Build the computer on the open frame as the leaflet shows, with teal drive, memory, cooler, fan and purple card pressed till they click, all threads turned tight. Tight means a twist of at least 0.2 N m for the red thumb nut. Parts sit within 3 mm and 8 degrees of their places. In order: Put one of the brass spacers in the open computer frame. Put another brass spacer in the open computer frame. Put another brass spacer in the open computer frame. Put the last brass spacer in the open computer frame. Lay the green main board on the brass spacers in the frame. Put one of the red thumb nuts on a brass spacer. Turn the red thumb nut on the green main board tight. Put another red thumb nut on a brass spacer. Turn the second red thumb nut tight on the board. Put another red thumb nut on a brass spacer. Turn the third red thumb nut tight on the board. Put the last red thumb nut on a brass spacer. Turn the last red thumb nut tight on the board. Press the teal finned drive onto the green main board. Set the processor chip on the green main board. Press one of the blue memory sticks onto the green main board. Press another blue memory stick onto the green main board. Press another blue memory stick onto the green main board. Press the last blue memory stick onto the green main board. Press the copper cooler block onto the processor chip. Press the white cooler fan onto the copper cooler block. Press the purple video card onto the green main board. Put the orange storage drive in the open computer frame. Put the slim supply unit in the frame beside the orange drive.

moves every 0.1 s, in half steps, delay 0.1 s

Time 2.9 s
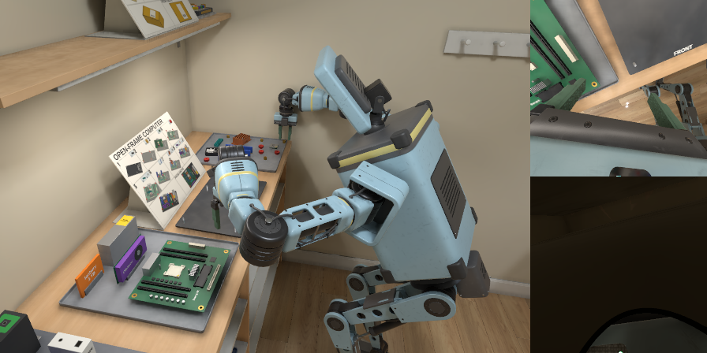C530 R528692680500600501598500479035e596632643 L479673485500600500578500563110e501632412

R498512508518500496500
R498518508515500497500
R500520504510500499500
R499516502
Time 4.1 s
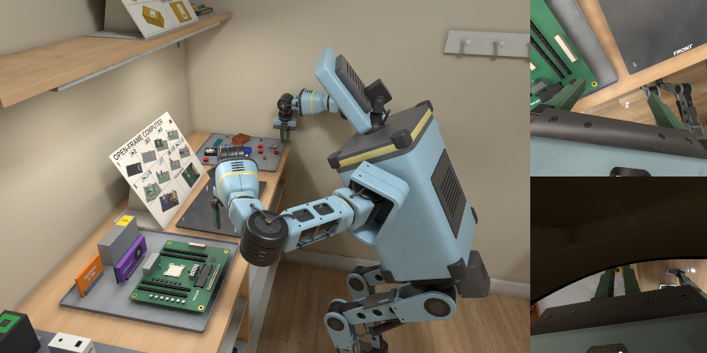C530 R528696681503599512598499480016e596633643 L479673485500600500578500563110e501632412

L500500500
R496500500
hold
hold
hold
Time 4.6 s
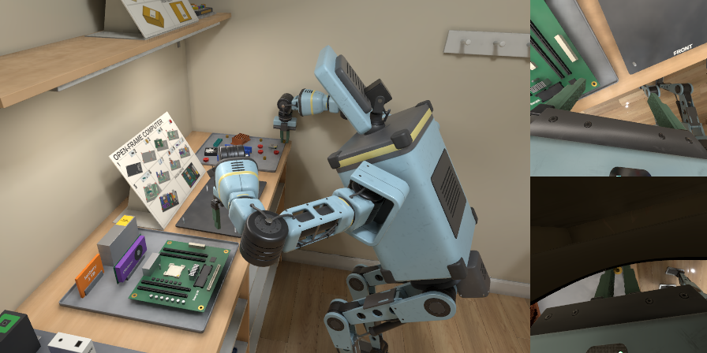C530 R528696681503599512598499480016e596633643 L479673485500600500578500563110e501632412

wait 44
R496476495499500502500
R493454487499498502500
R483442449499490502500e511462501
R470450407501480503500e513458501 Le502498501
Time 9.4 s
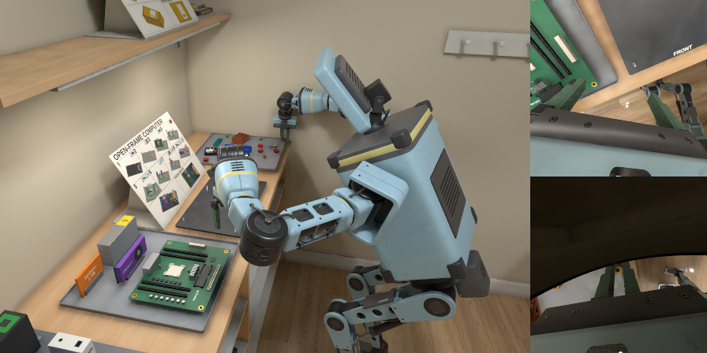C530 R528693681504599512598498480016e597631643 L479673485500600500578500563110e501632412

R463464378501468503500e508464498
R463478371499464502500
R463482371499460502500
R464484369501456503500
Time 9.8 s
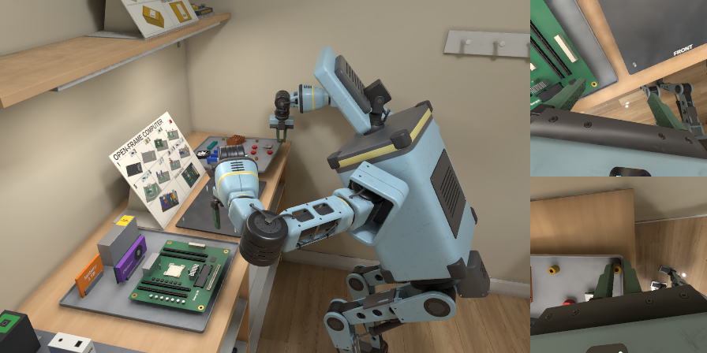C530 R522687659502599512600498495020e597625642 L479673485500600500578500563110e501632412

R459484365500452504500
R457488361498452503500
R447488346495446504500e452486466
R448484351496442507500e450484463
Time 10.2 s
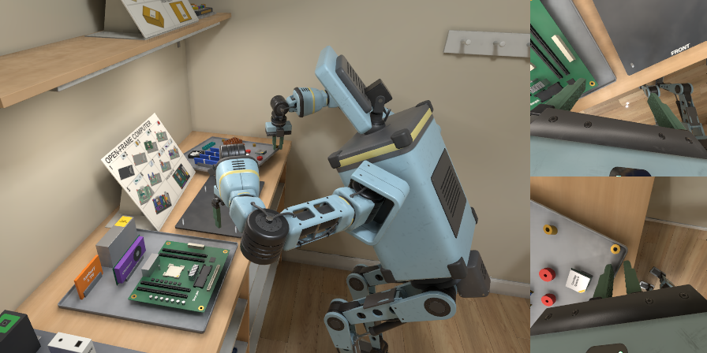C530 R515685631500599513597496524021e589622637 L479673485500600500578500563110e501632412

R459488362498442503500e451492461
R468496374497448501500e451494456
R470496375497454501500
R468494374499458502500
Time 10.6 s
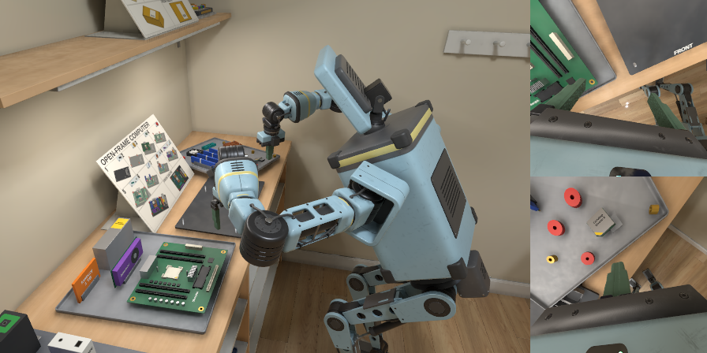C530 R506683604494599511583499556000e580620629 L479673484500600500578500563110e501632412

R466492373500460500500
R467494376500462500500
R467494376500466500500
R469498379499470502500
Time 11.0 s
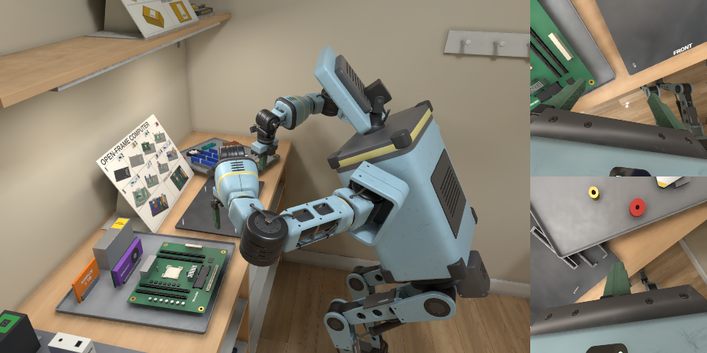C530 R498681574491599508560499580000e565620612 L479673485500600500578500563110e501632412

R472506388499476502500e457504418
R476516404500482500500
R484524438500490500500
R492528473
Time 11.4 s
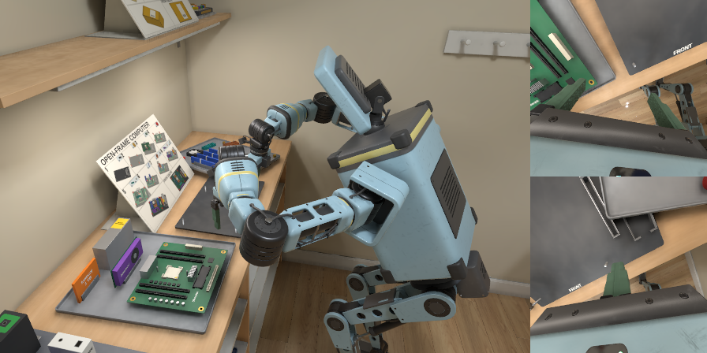C530 R493683553490599506547499588000e558621599 L479673485500600500578500563110e501632412

R497518494
hold
hold
R502486513498514499526
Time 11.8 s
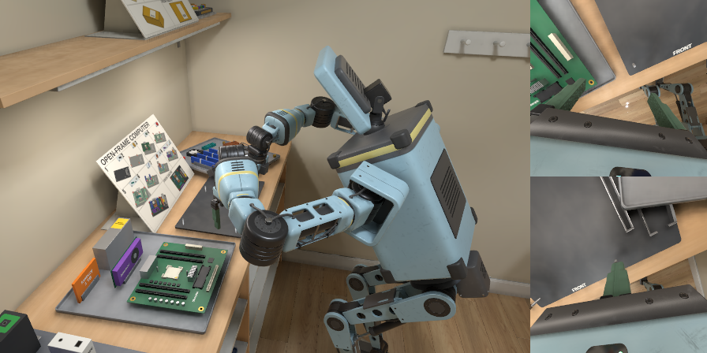C530 R492686549489599506546499589000e557624596 L479673485500600500578500563110e501632412

R504472530497532496500
R504472553496554495500
R505480569495574493500
R504490574493584492500
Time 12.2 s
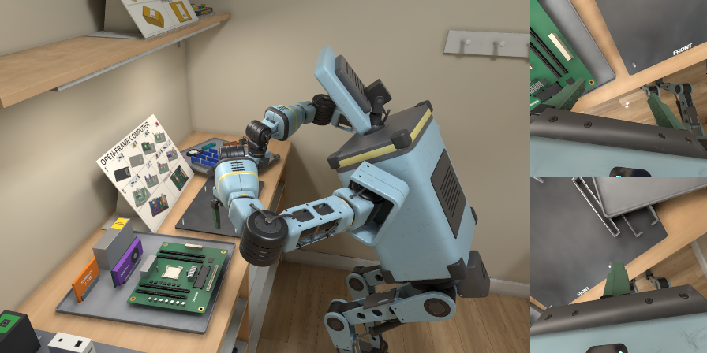C530 R492682555493600506564500576000e558622599 L479673485500600500578500563110e501632412

R504496571492586493500
R504498566491586495500
R502498565490588497500e521496537
R503500568489588499500e523494541
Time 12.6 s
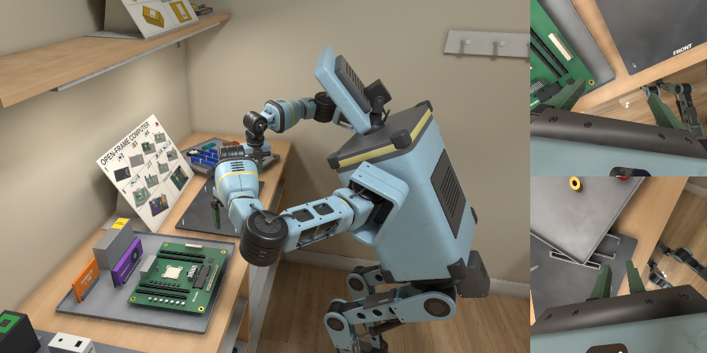C530 R493681571501600502597499523026e561622606 L479673485500600500578500563110e501632412

R501500572488586500500
R501508576490578501500
R499518575493566501500
R500528553497540501500
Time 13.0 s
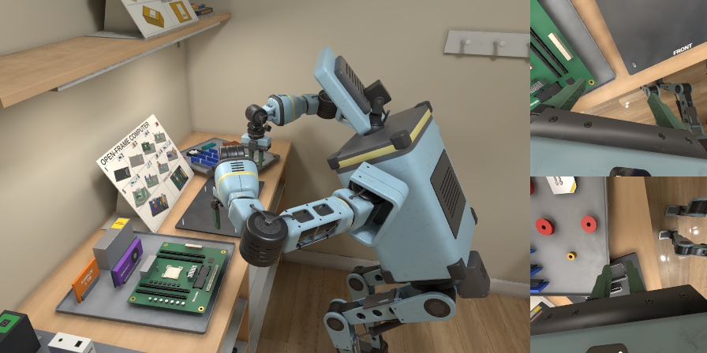C530 R494682588499600493590498456026e568622617 L479673485500600500578500563110e501632412

R499528527
R501518507
hold
hold
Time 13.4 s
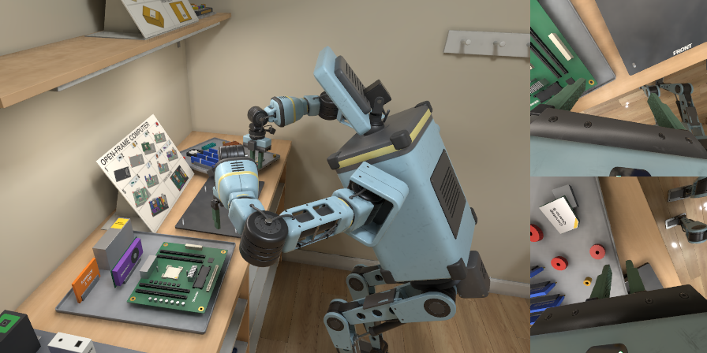C530 R494686594498600493584498446026e569624619 L479673485500600500578500563110e501632412

hold
R499514497
R498526495497500501500
R499524497
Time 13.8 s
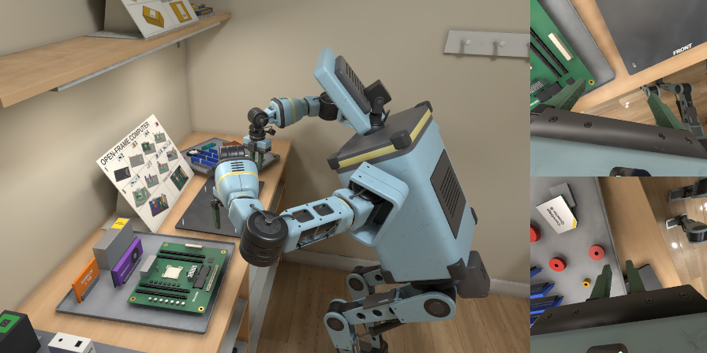C530 R494689593498600493584498446026e569625619 L479673485500600500578500563110e501632412

R500512500500500500500
hold
hold
R500500500500500500474
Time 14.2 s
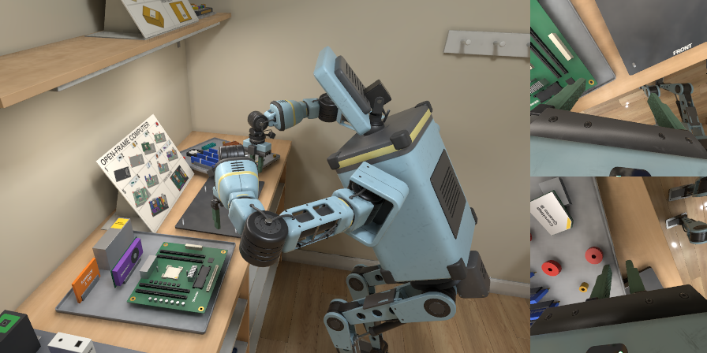C530 R494691593498600492584497446026e569627619 L479673485500600500578500563110e501632412

hold
hold
hold
hold
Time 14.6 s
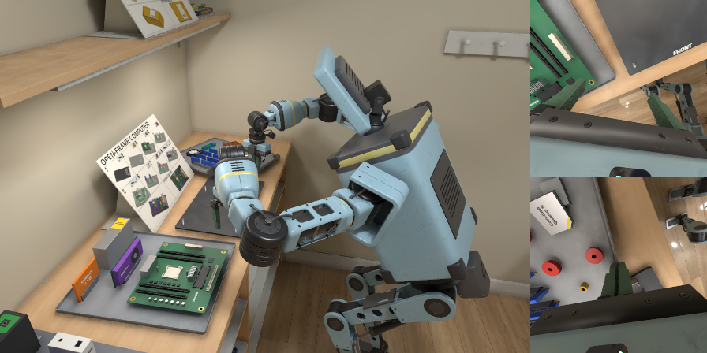C530 R494691593498600492584497446003e569627619 L479673485500600500578500563110e501632412

hold
R498498499
R498496499499500497500
R498492499500500496500
R498486499501500494500
R498484499501500494500
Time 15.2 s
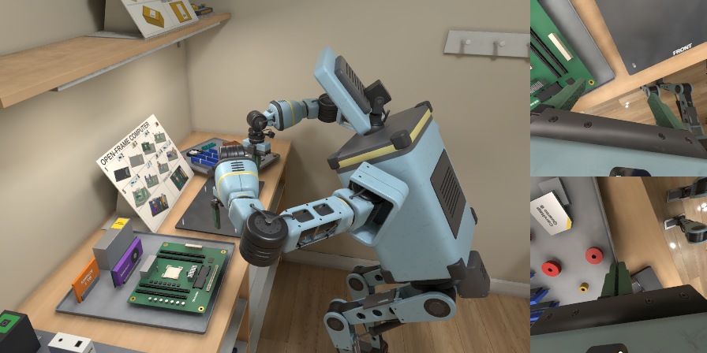C530 R494690593500600492584495446003e568627618 L479673485500600500578500563110e501632412

R498482499499500493500
R499482502499500493500
R501484503498498495500
R507488508500496496500
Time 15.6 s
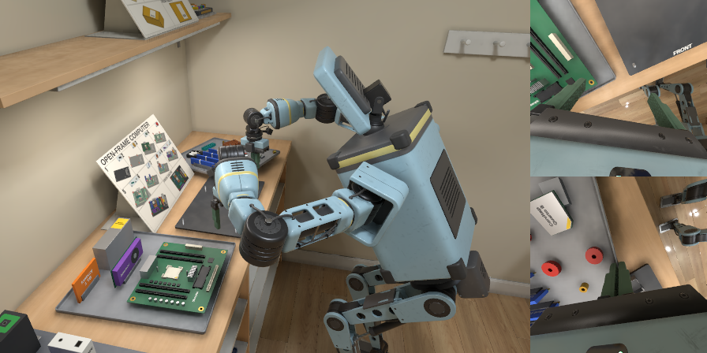C530 R494687593507600493584491446003e566626615 L479673485500600500578500563110e501632412

R508490514
R514492520500494500500
R518494524500494500500
R521496528500492500500
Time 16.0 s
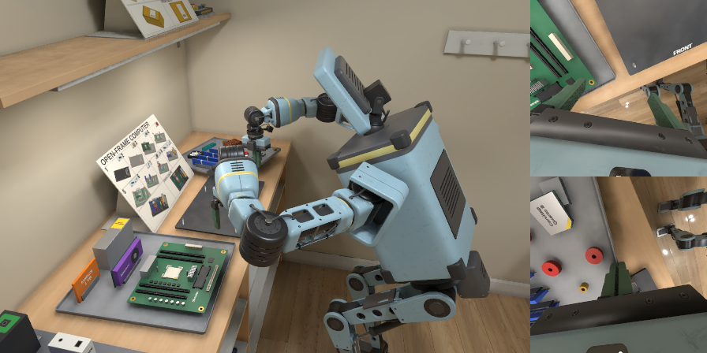C530 R496687596508599493585489449003e567626616 L479673485500600500578500563110e501632412

R523496532500492500500
R526492535500492500500
R528492536500492500500
R527494538500492500500
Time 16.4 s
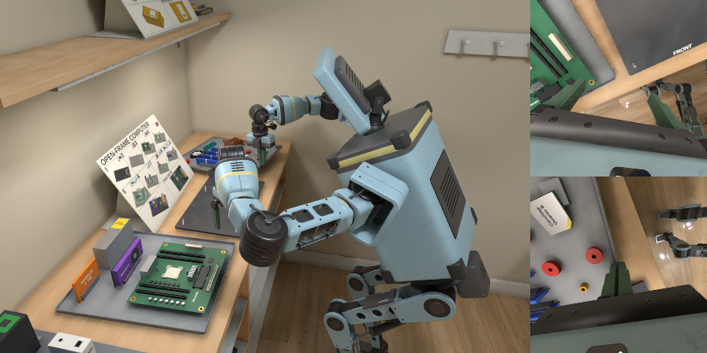C530 R501686602509599494589489455003e571625622 L479673485500600500578500563110e501632412

R528496541500492500500
R528496544500492500500e528490527
R528496544500492500500
R528496544500492500500
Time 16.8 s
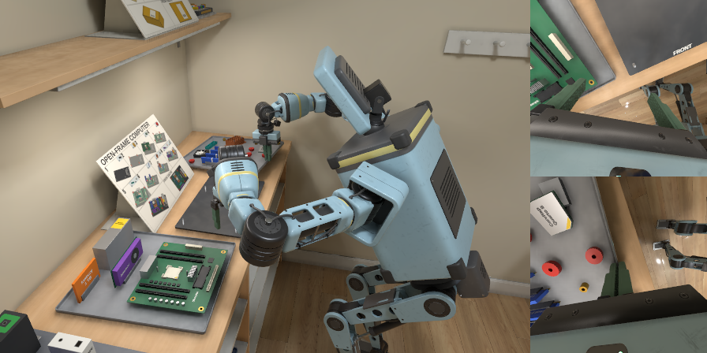C530 R507686611509599495592489462003e577624628 L479673485500600500578500563110e501632412

R528496544500492500500
R526496544500494500500
R524498543499494502500
R523504541501494503500
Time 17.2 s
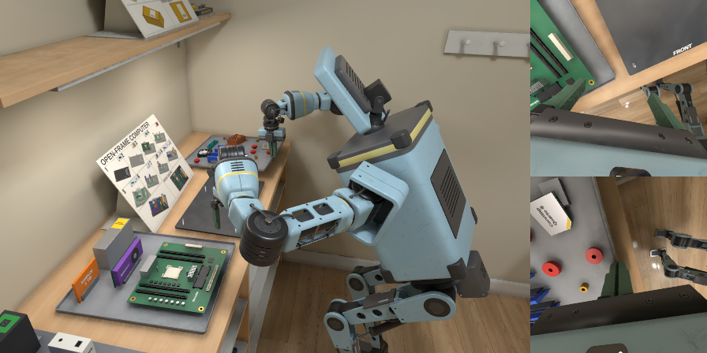C530 R514686621510599496595490471003e585624635 L479673485500600500578500563110e501632412

R521508540501496503500
R521512537502496505500
R518516533502498505500
R516518529502498505500
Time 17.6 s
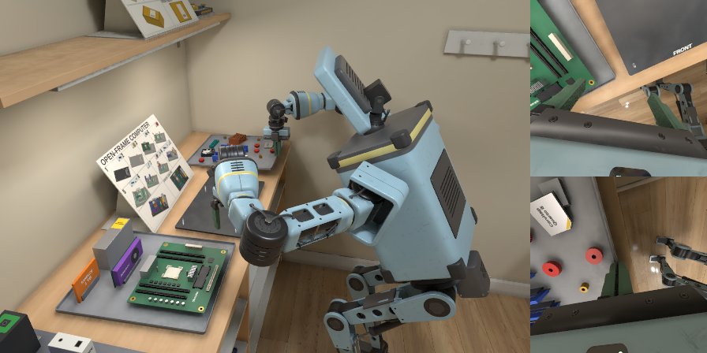C530 R518689628507600497597493477003e590626638 L479673485500600500578500563110e501632412

R513518526502500505500
R510518519502500505500
R507516516502502505500
R504514509502504505500
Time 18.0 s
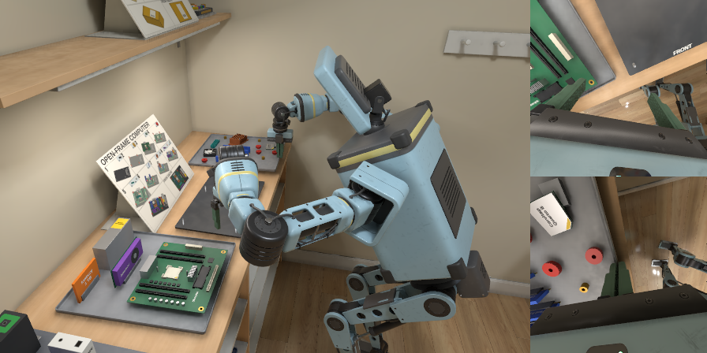C530 R520694632503600498598497481003e595628642 L479673485500600500578500563110e501632412

R503512506
R501508503501506503500e503498502
R501504503e502496501
Re500498500
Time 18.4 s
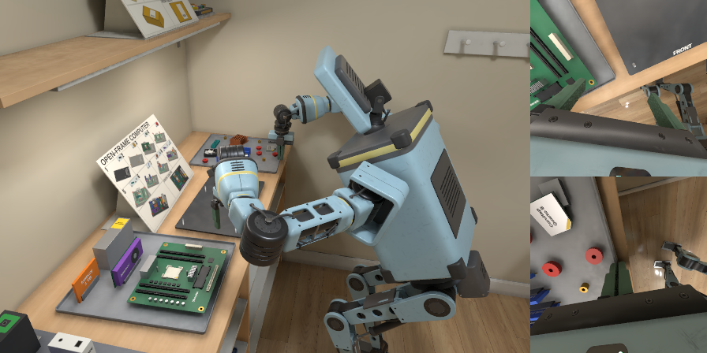C530 R521696633500600499598500481003e597629643 L479673485500600500578500563110e501632412

hold
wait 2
R500500500500502500500
R500502500500500500519
hold
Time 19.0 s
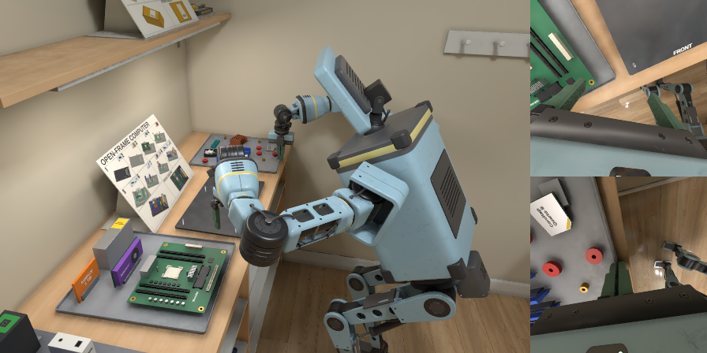C530 R521696633500600499598500482003e597629643 L479673485500600500578500563110e501632412

hold
hold
R499498497
R499490497
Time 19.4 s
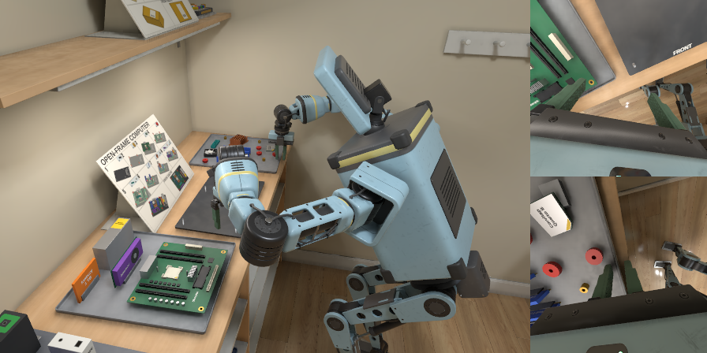C530 R521697633500600499598500481022e597629643 L479673485500600500578500563110e501632412

R500482500
R501478503500502500500
R500474512503506499500
R500470544508518498500
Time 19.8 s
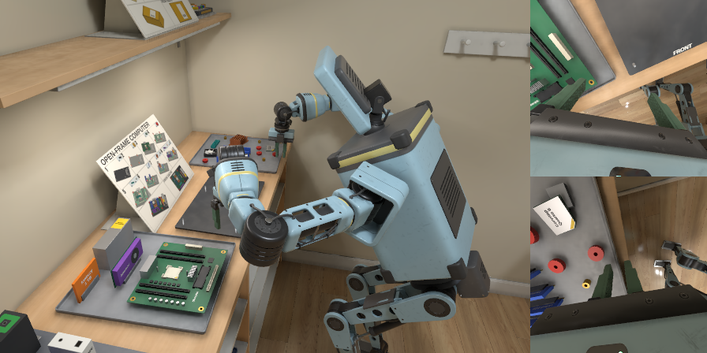C530 R521693634500600499598500480022e598628643 L479673485500600500578500563110e501632412

R501468576514532496500
R505474597518542492500
R506482604522548489500
R505490609523552488500e460496477
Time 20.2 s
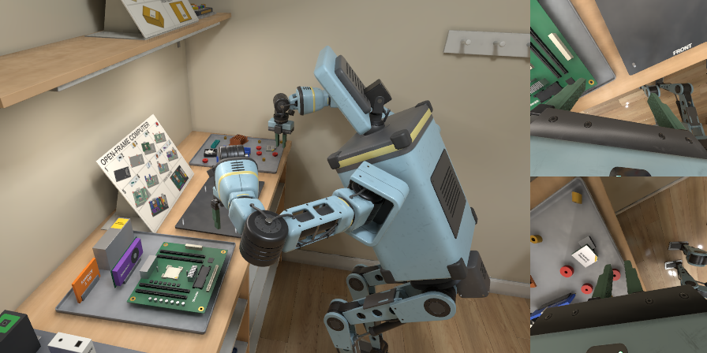C530 R522687650505599509590499456022e597625642 L479673485500600500578500563110e501632412

R505496609521550487500e446506470
R506504595516540488500e442518465 Le498504499
R505512581510528490500
R503516557507516495500
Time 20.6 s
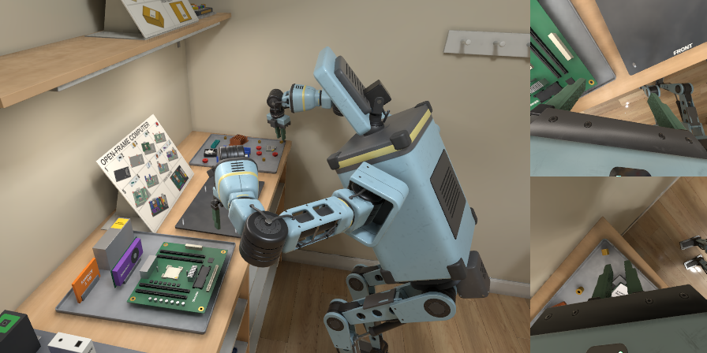C530 R523686672519597518571499429022e587626636 L479673485500600500578500563110e501632412

R501526531504506497500
R499522513
hold
hold
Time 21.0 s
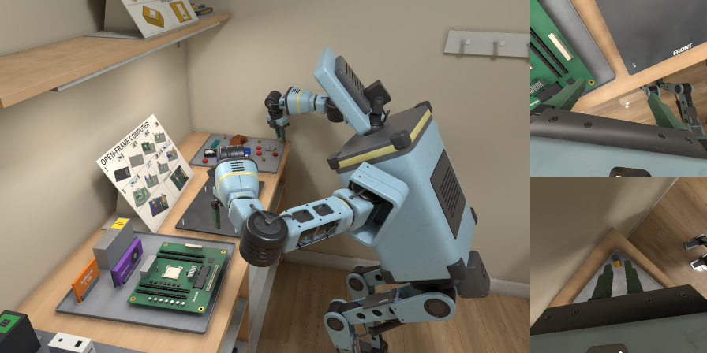C530 R523690678522596519567499426022e580632632 L479673485500600500578500563110e501632412

hold
R500502500500500500497
hold
hold
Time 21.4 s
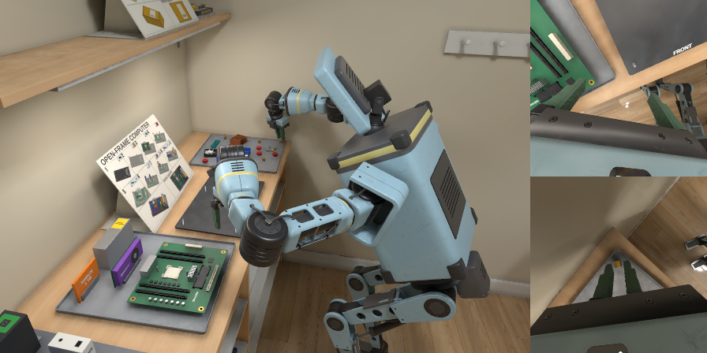C530 R523691678522596519567500426019e580632632 L479673485500600500578500563110e501632412

R497504498
R491510495
R493516496503500499500
R497518501
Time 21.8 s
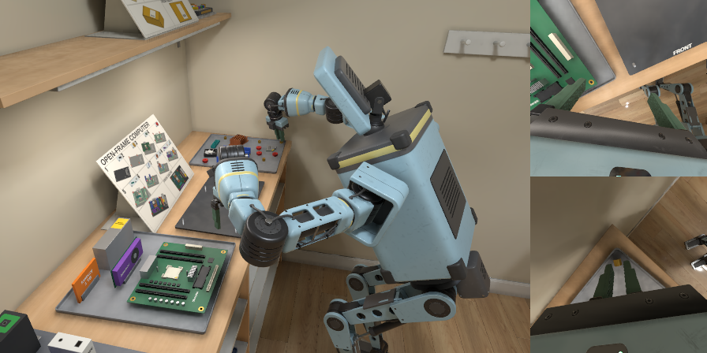C530 R522692677522596519567500426019e579633631 L479673485500600500578500563110e501632412

R503518504
R503516504
R503512502
R502508501
